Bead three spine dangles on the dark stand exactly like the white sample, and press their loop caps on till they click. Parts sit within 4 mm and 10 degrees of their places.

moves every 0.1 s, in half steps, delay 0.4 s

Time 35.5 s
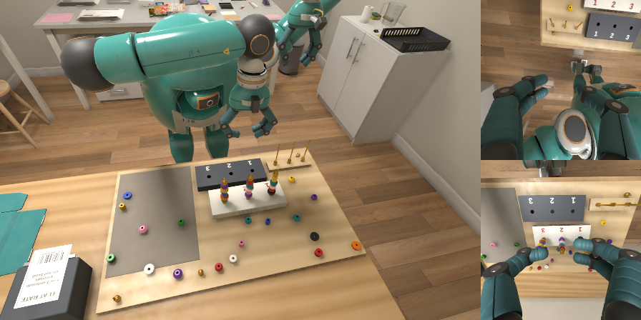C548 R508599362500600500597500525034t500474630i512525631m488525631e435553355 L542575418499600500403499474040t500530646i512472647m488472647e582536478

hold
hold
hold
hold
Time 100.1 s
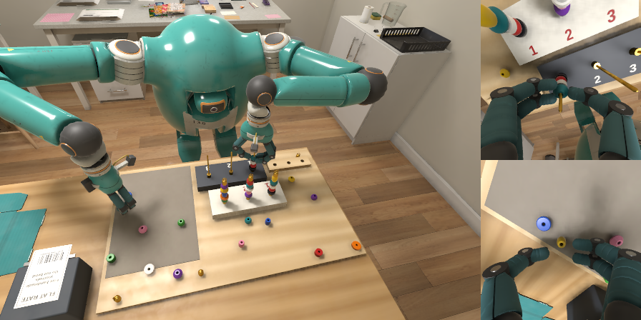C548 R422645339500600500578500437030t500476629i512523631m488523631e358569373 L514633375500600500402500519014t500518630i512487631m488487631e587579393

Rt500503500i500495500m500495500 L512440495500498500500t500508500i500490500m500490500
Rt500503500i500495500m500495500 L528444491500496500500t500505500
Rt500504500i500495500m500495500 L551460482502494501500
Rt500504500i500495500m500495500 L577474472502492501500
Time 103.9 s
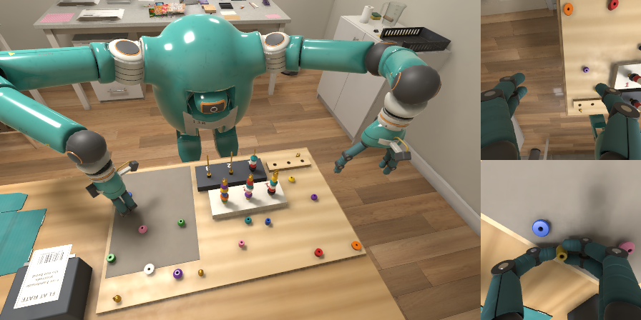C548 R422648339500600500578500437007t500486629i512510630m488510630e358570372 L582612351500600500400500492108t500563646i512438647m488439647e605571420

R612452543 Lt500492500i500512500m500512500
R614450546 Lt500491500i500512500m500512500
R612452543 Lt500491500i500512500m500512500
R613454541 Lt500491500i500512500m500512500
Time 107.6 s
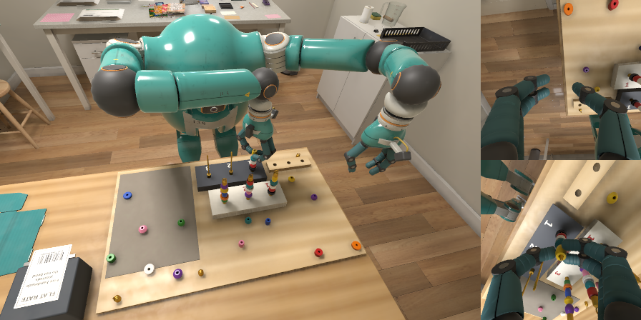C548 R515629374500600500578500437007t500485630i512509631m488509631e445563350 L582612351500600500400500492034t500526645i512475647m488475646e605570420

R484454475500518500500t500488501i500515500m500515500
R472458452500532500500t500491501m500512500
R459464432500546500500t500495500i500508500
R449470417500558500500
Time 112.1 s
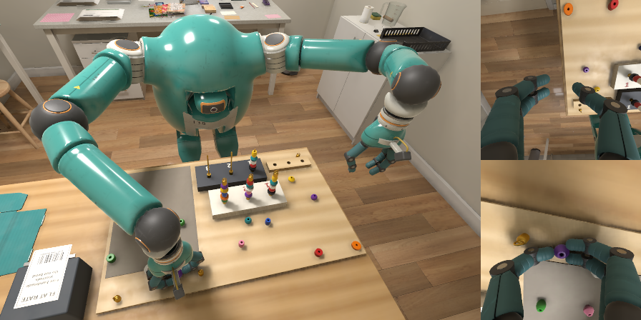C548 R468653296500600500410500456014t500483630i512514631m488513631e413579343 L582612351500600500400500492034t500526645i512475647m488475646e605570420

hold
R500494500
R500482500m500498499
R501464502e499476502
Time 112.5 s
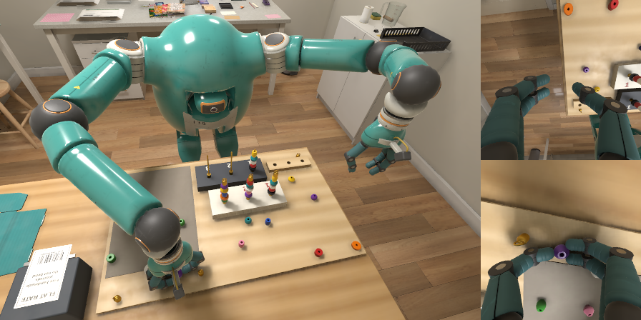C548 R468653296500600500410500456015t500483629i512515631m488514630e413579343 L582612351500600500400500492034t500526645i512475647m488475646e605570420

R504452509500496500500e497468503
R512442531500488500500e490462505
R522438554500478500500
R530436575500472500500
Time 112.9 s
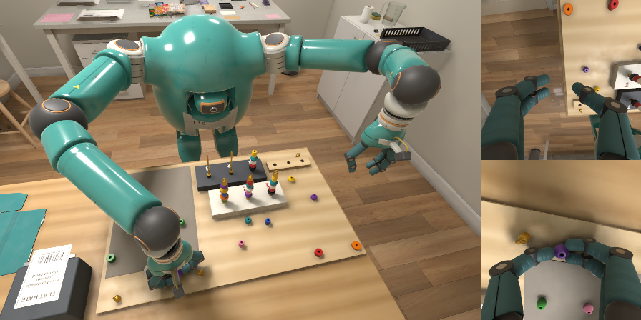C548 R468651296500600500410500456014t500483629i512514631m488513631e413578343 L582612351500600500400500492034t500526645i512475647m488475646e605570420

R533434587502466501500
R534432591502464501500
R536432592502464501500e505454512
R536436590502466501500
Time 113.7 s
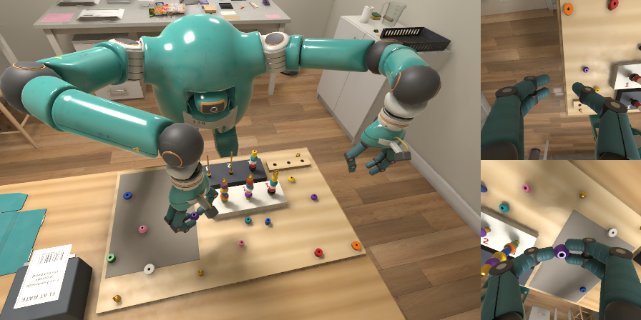C548 R479625322500600500431500428014t500483629i512514631m488513631e409561347 L582612351500600500400500492034t500526645i512475647m488475646e605570420

R536490590502466501500
R536492592502466501500e540482505
R536492590502464501500
R531498580502468501500
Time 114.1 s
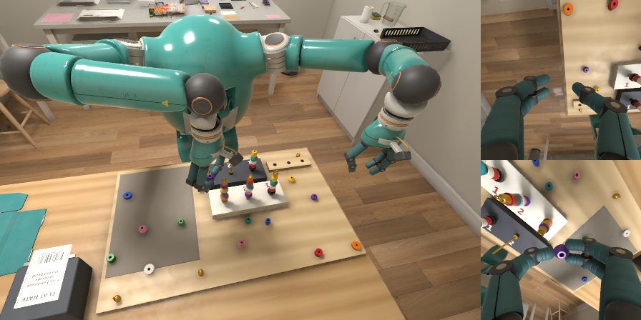C548 R487615341500600499453499412014t500483629i512514631m488513631e413554349 L582612351500600500400500492034t500526645i512475647m488475646e605570420

R525506566500474500500
R515504536501486498500
R505502512
hold
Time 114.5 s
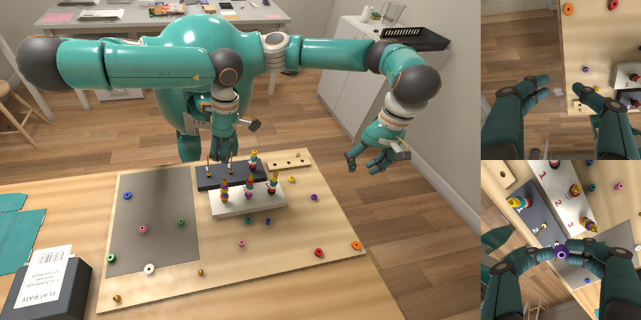C548 R495613361500600500477500403014t500483629i512514631m488513631e421551350 L582612351500600500400500492034t500526645i512475647m488475646e605570420

hold
R501520498
R501538498
R500538500
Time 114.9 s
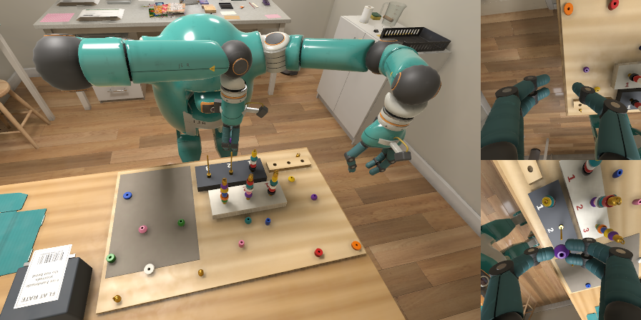C548 R498613370500600500489500401014t500483629i512514631m488513631e427551350 L582612351500600500400500492034t500526645i512475647m488475646e605570420

R500528500
R500522500
R501520498
R501522498
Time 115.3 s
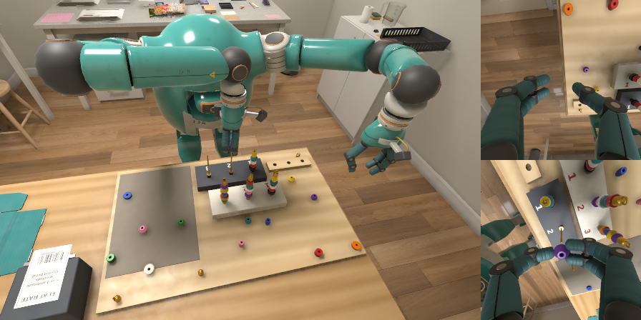C548 R498618370500600500489500401014t500483629i512514631m488513631e427553350 L582612351500600500400500492034t500526645i512475647m488475646e605570420

R500528500e504506499
R500540500
R498552499
R500562500
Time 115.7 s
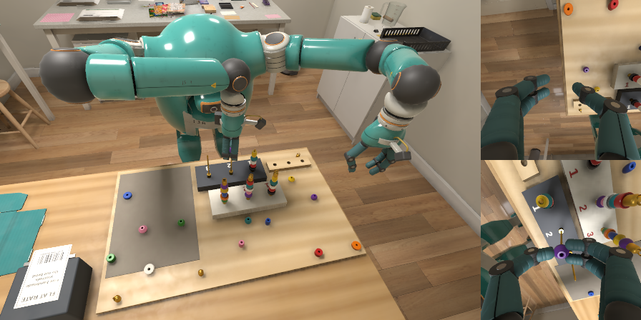C548 R498623370500600500489500401014t500483629i512514631m488513631e427556349 L582612351500600500400500492034t500526645i512475647m488475646e605570420

R500562500
R500548500
R500530500
R500516500t500501500i500498498m500497498
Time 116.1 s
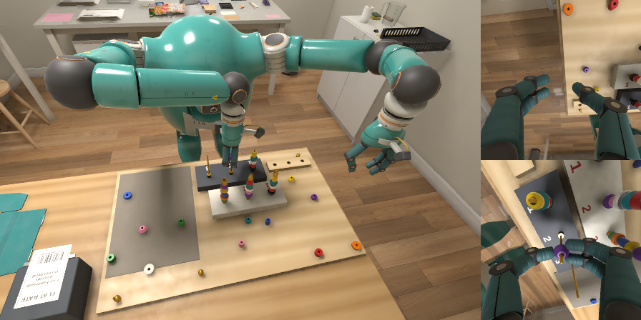C548 R498631370500600500489500401014t500483629i512514631m488513631e428559348 L582612351500600500400500492034t500526645i512475647m488475646e605571420

hold
hold
R500500500i500499499m500498499
Rt500501499i500500501m500499500
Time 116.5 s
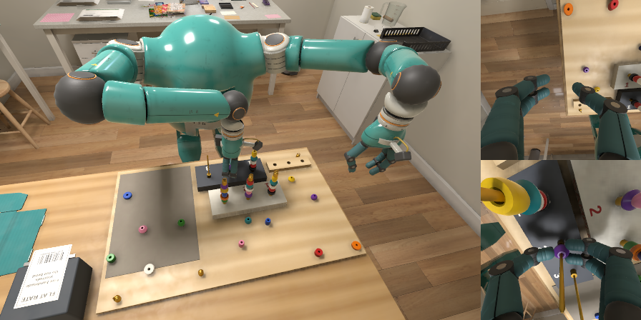C548 R498642370500600500489500401014t500483629i512514631m488513631e430566346 L582612351500600500400500492034t500526645i512475647m488475646e605571420

R500498500t500499500i500501501m500501501
R500492500t500498499i500503500m500503500
R500470500t500497500i500504500m500504500
R500446500t500495500i500505500m500505500
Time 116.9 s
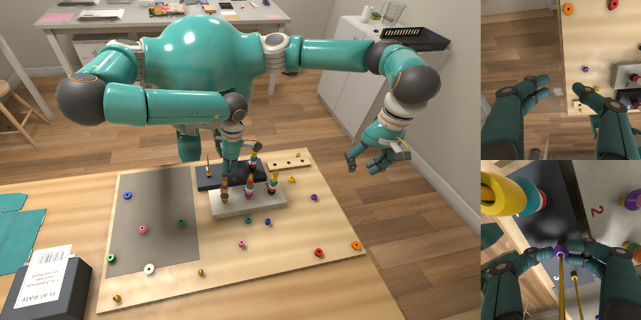C548 R498643370500600500489500401014t500482630i512513629m488513630e430566346 L582612351500600500400500492034t500526645i512475647m488475646e605571420

R500420500t500494500i500507500m500508500e488454511
R499404496t500496500i500506500m500507500e489448516
R504418480500494500500e488458513
R505444460499488502500
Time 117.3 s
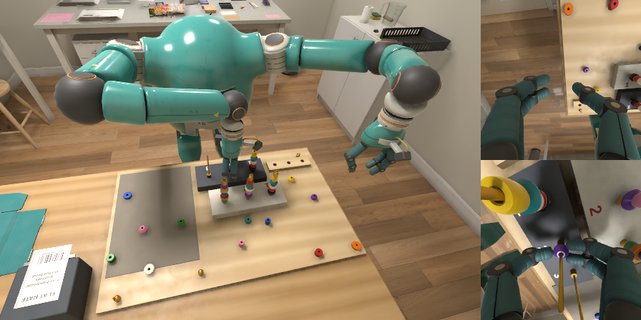C548 R498640370500600500489500401018t500480630i512516630m488515630e430565346 L582612351500600500400500492034t500526645i512475647m488475646e605571420

R511458426499482502500
R516470403500476500500
R518486389500472500500
R517504384500472500500
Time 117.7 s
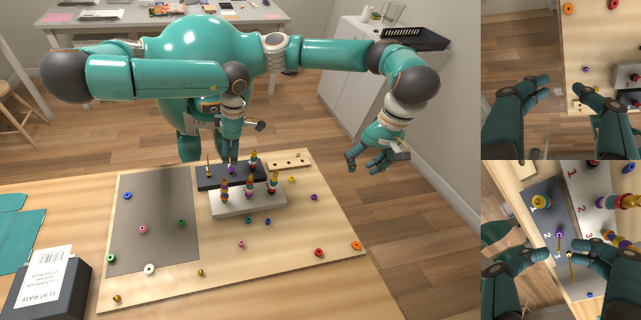C548 R498622368500600500491500400030t500475630i512522630m488522631e427555349 L582612351500600500400500492034t500526645i512475647m488475646e605570420

R516518388500472500500e523528494
R514528396498474499500e528526496
R513546414498478499500
R511566434498484499500
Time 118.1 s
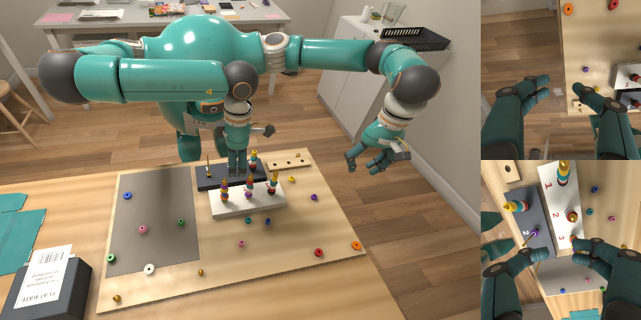C548 R501615349500600500508500400031t500475630i512523630m488523631e427557348 L582612351500600500400500492034t500526645i512475647m488475646e605570420

R510586445498486499500
R508596450498488499500 L500500500
R505584462498490499500
R503560474496492499500
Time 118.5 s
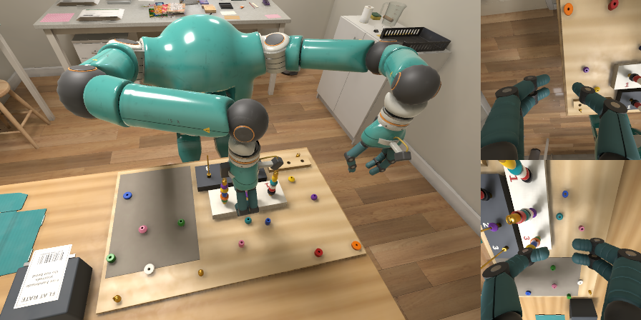C548 R504621327500600501526501403031t500475630i512523630m488523631e433564347 L582612351500600500400500492034t500526645i512475647m488475646e605570420

R504530487
R501510496
hold
hold
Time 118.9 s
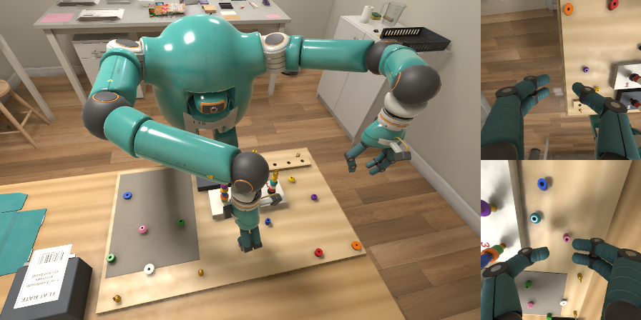C548 R506640316500600501535501406031t500475630i512523630m488523631e438576346 L582612351500600500400500492034t500526645i512475647m488475646e605570420

R500520500t500506500i500496500m500496500e502502501
R500540500i500495500m500495500
R500542500t500506500m500495500
R500532500i500495500m500495500
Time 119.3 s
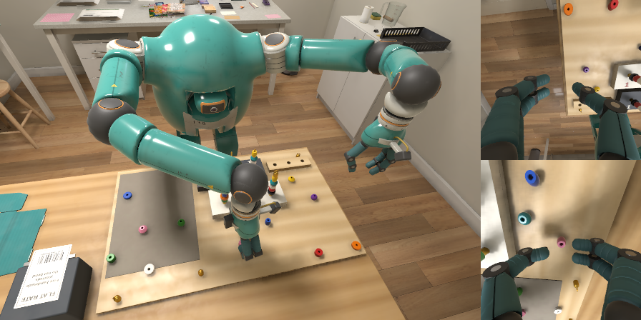C548 R506644314500600500537500407031t500475630i512523630m488523631e439578346 L582612351500600500400500492034t500526645i512475647m488475646e605570420

R500516500t500502500i500495500m500495500
Rt500502500m500495500
Rt500503500i500495500m500495500
Rt500504500i500495500m500495500
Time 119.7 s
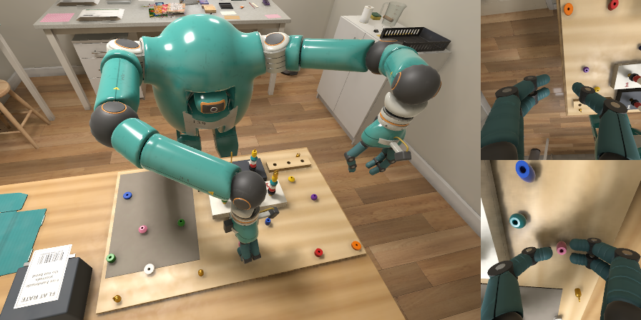C548 R506650314500600500536500407022t500481630i512519630m488519631e439581346 L582612351500600500400500492034t500526645i512475647m488475646e605570420

Rm500495500
Rt500504499i500495500m500495500
Rt500499499i500495500m500495500
Rt500501498i500500499m500499499
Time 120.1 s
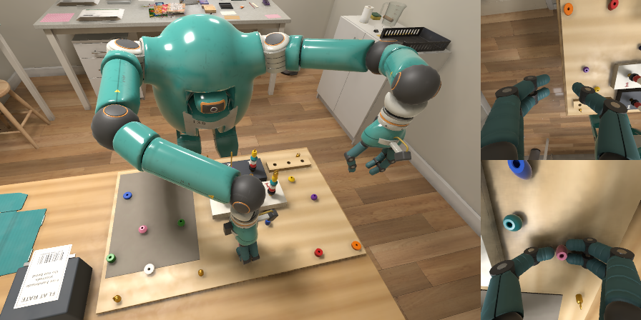C548 R506653314500600500536500407014t500483630i512514630m488514631e439582346 L582612351500600500400500492034t500526645i512475647m488475646e605570420

Ri500500499
R500492500t500504499i500499499m500499499
R500482500
R499466502
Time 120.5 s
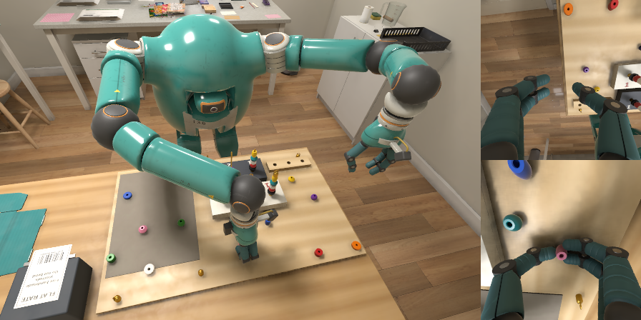C548 R506652314500600500536500407007t500485630i512510631m488509631e439582346 L582612351500600500400500492034t500526645i512475647m488475646e605570420

R500448506
R498424522
R493408540e479444500
R492398556e474432505
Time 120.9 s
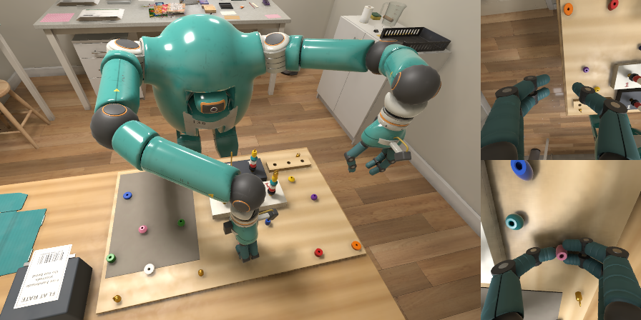C548 R506651314500600500536499407007t500486629i512510630m488510631e439581346 L582612351500600500400500492034t500526645i512475647m488475646e605570420

R491400566502500501500e473434507
R489424572
R488448578
R485466596
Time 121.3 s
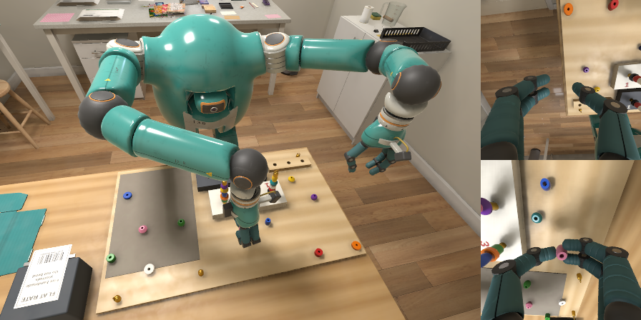C548 R505635319500600499536499407007t500486630i512510631m488510631e435573346 L582612351500600500400500492034t500526645i512475647m488475646e605570420

R484474612
R483480622e487470509
R484482620e493468510
R485490600e501472511
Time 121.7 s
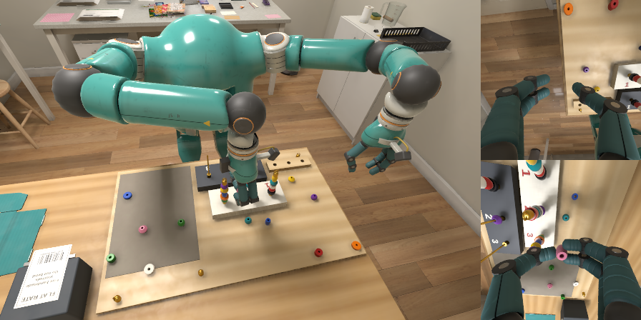C548 R503618335500600499536499407007t500486630i512510631m488510631e429561347 L582612351500600500400500492034t500526645i512475647m488475646e605570420

R488498576e506482508
R495502540e504498501
R499502512502500501500e502504499
Re502500501
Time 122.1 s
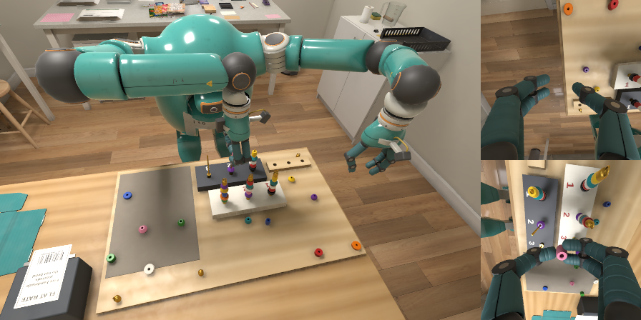C548 R500613360500600499537499407007t500486630i512510631m488510631e426555349 L582612351500600500400500492034t500526645i512475647m488475646e605570420

hold
hold
R502518501
R500536500
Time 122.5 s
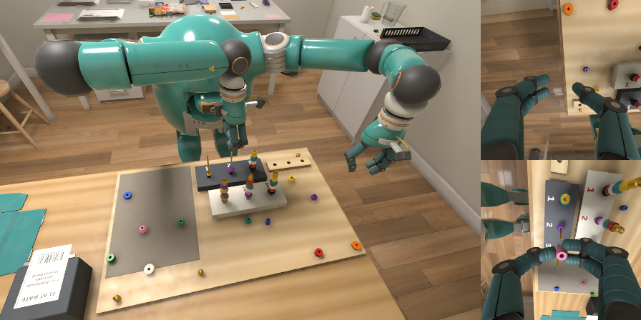C548 R498613370500600499536499407007t500486630i512510631m488510631e426553350 L582612351500600500400500492034t500526645i512475647m488475646e605570420

R500536500
R500528500
R500522500
R500518500
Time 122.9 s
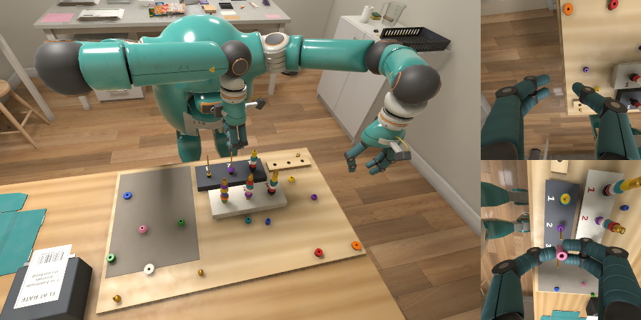C548 R498614370500600500536500407007t500486630i512510631m488510631e427553350 L582612351500600500400500492034t500526645i512475647m488475646e605570420

R500518500
R500522500
R500532500
R500544500
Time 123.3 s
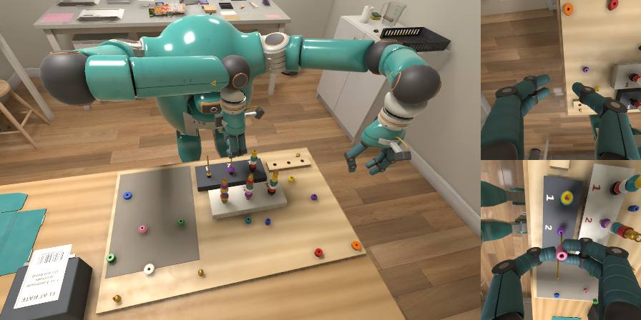C548 R498621370500600500536500407007t500486630i512510631m488510631e427557348 L582612351500600500400500492034t500526645i512475647m488475646e605570420

R500550500t500502500i500498499m500497498
R500550500
R500540500
R500528500
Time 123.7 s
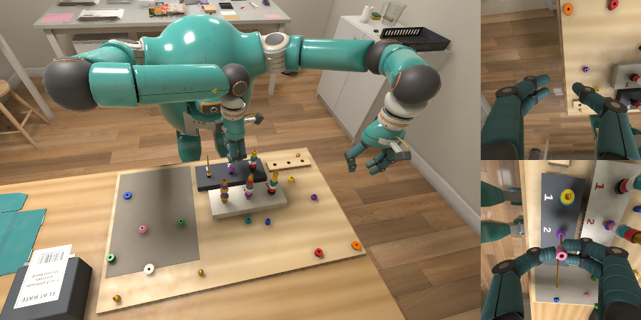C548 R498626370500600500536500407007t500486630i512510631m488510631e428560347 L582612351500600500400500492034t500526645i512475647m488475646e605570420

R500514500
hold
hold
R500500500t500501499m500499499
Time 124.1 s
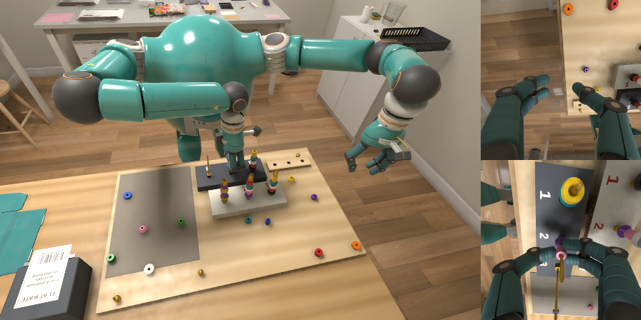C548 R498637370500600500536500407007t500486630i512510631m488509630e429566346 L582612351500600500400500492034t500526645i512475647m488475646e605570420

Ri500499500m500499500
Rt500499500i500501500m500501500
R500492500t500498500i500503500m500502500
R498466499t500496500i500504500m500504500e496476505
R497440495500498500500t500495500i500505500m500505500e491462510
R492424485500492500500t500491500i500511500m500512500e479460508
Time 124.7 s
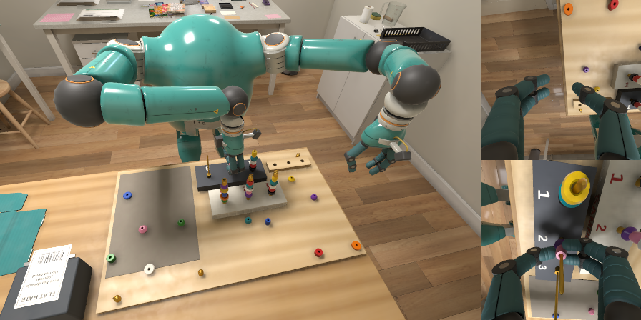C548 R498639370500600500536500407007t500485630i512510630m488509630e429567346 L582612351500600500400500492034t500526645i512475647m488475646e605570420

R479424471500484500500t500493500e463470506
R464430444500470500500i500507500e448474506
R448450420501458502500t500499499
R439466403500450500500
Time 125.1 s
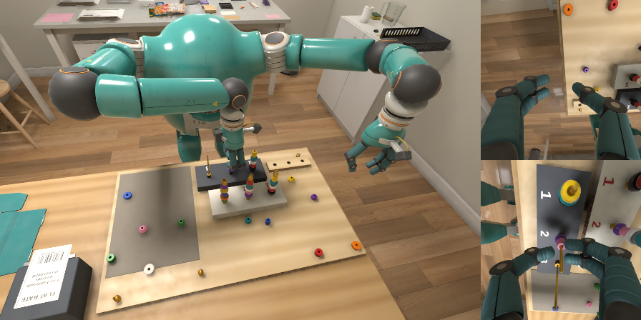C548 R498631370500600500537500407014t500482630i512514631m488513630e428562347 L582612351500600500400500492034t500526645i512475647m488475646e605570420

R435490396500444500500
R436518398500446500500
R438540405500448500500
R438554405498448501500e454534501
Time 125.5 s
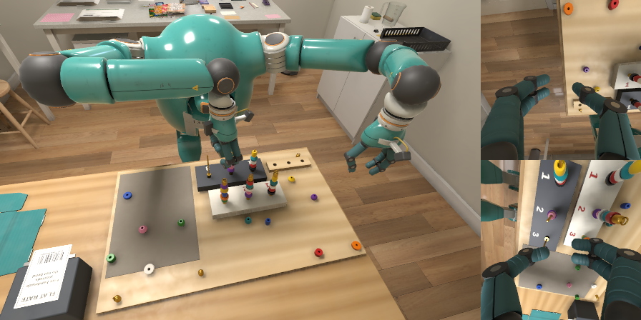C548 R490617358500600500556500417030t500475630i512523631m488523630e417557348 L582612351500600500400500492034t500526645i512475647m488475646e605570420

R439560401498446501500
R439560403498446499500
R437562402498446499500
R439560403498448499500
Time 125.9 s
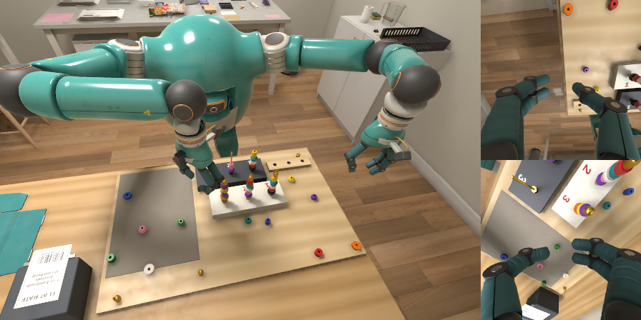C548 R476620337501600501583500445030t500476629i512523631m488523630e402565347 L582612351500600500400500492034t500526645i512475647m488475646e605570420

R442558406498450501500
R451548423498458501500e503522497
R466534446498468499500
R483516472498482499500
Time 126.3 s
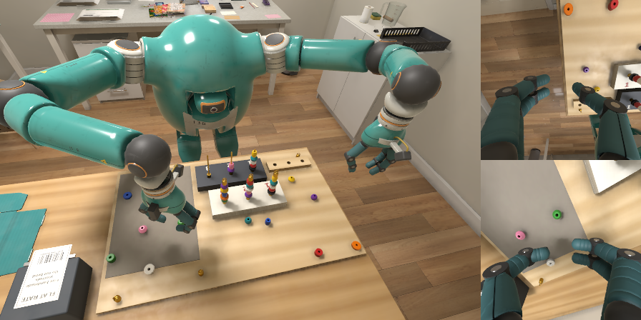C548 R462633315500600500598500482030t500476629i512523631m488523630e395573347 L582612351500600500400500492034t500526645i512475647m488475646e605570420

R496508493
hold
hold
R501520502508494502500
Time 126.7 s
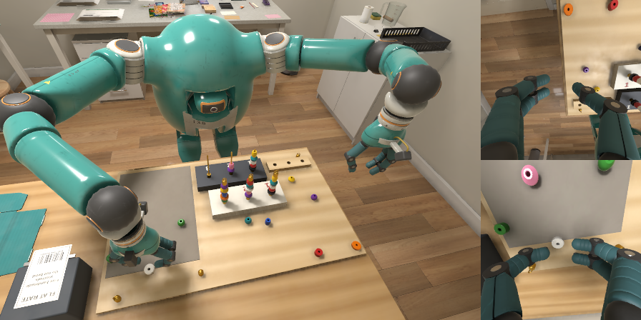C548 R451643298500600500599500513030t500476629i512523631m488523630e395579347 L582612351500600500400500492034t500526645i512475647m488475646e605570420

R501542502518488503500
R502544501522490504500
R500532500520496504500
R500516500512500503500
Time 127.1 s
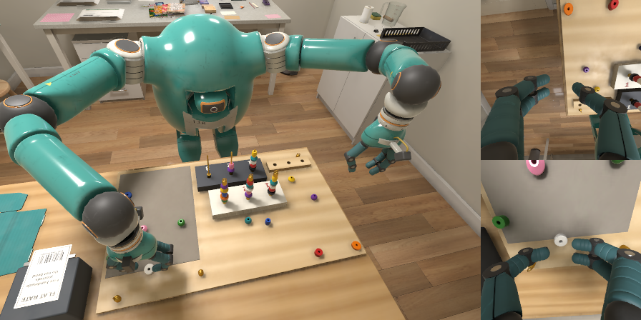C548 R451644298500600500599500515030t500476629i512523631m488523630e395579347 L582612351500600500400500492034t500526645i512475647m488475646e605570420

hold
hold
hold
Rt500506500i500495500m500496501
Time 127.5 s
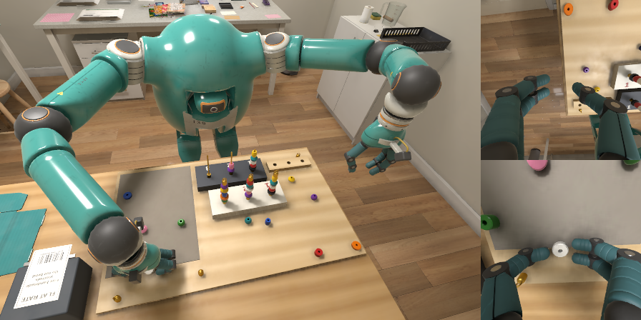C548 R451652298497599514598500522030t500476629i512523631m488523630e403585345 L582612351500600500400500492034t500526645i512475647m488475646e605570420

hold
Rt500506500i500495500
R498504499i500495500m500495500
Rt500502500i500495500m500495500
Rt500497500i500495500
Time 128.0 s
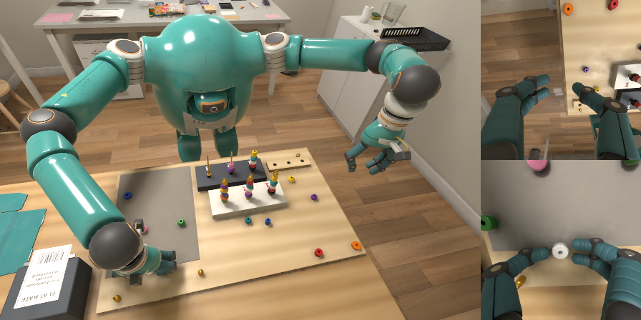C548 R451653298497599516598500521029t500476629i512522631m488523630e404585344 L582612351500600500400500492034t500526645i512475647m488475646e605570420

Ri500500499m500496501
Rm500496501
Rm500496501
Ri500501500m500495500
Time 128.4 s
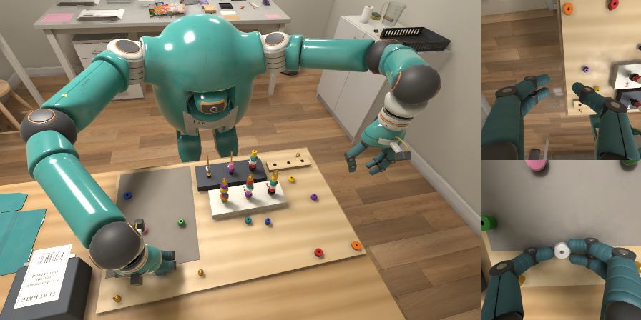C548 R451653298497599516598500521018t500482629i512516631m488518630e404585344 L582612351500600500400500492034t500526645i512475647m488475646e605570420

hold
Rm500498500
Rt500503500m500501500
Ri500499500
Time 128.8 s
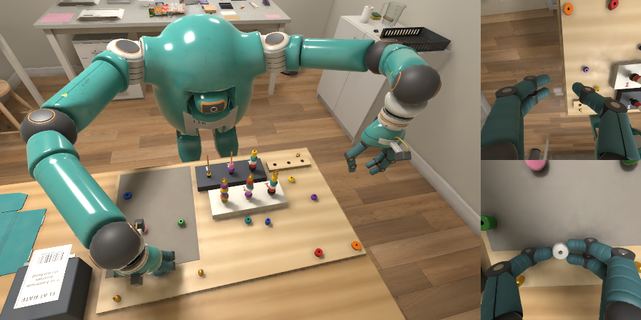C548 R451653298497599516598500521019t500479629i512516630m488515630e404585344 L582612351500600500400500492034t500526645i512475647m488475646e605570420

hold
Rm500499500
hold
hold
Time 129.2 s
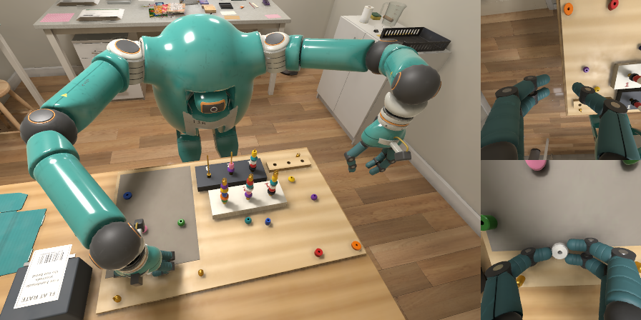C548 R451653298497599516598500521018t500479629i512516630m488513630e404585344 L582612351500600500400500492034t500526645i512475647m488475646e605570420

R500496500
R500486500
R502470501498500499500
R505456506496502499500m500498500
R514450523494506500500
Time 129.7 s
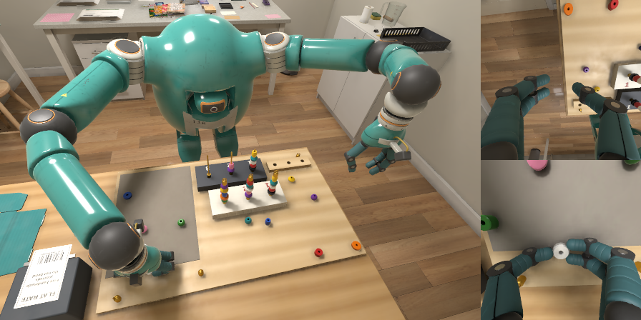C548 R451653298497599516598500521017t500481629i512516630m488514630e404585344 L582612351500600500400500492034t500526645i512475647m488475646e605570420

R525448543492512500500e472462509
R541446566490520499500i500499500m500498499
R551446582492524500500
R557444590492526500500
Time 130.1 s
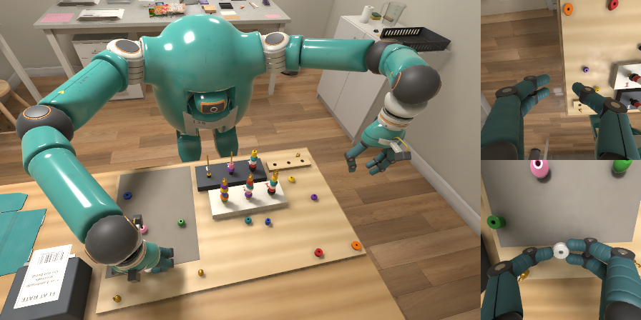C548 R451647299497599514598500521017t500481629i512516630m488514630e403583345 L582612351500600500400500492034t500526645i512475647m488475646e605570420

R557442590492528500500
R557442590492528500500e516458503
R557446590494528498500e524460503
R557448590496528499500e533462501
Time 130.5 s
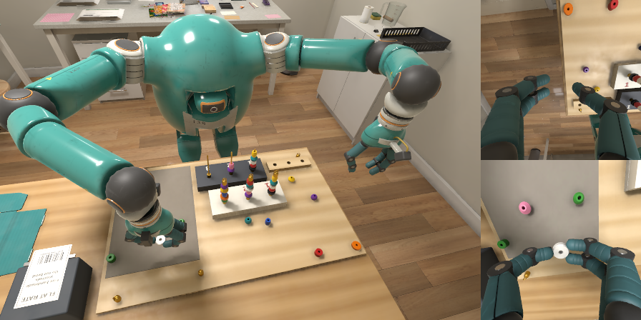C548 R460635312498600507600501508017t500481630i512515630m488514631e397575346 L582612351500600500400500492034t500526645i512475647m488475646e605570420

R556454587500526500500e544464500
R561466593500528500500
R564480596502530499500
R565484600502530499500
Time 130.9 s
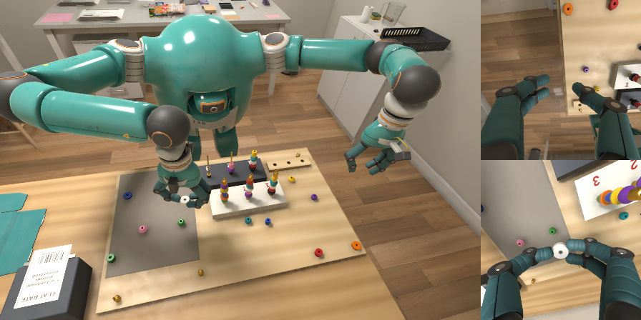C548 R473623331500600500599500487016t500481630i512515630m488514631e400566347 L582612351500600500400500492034t500526645i512475647m488475646e605570420

R562484595500530500500
R553494582500526500500
R539502559502520499500e552486509
R520504531e527492506
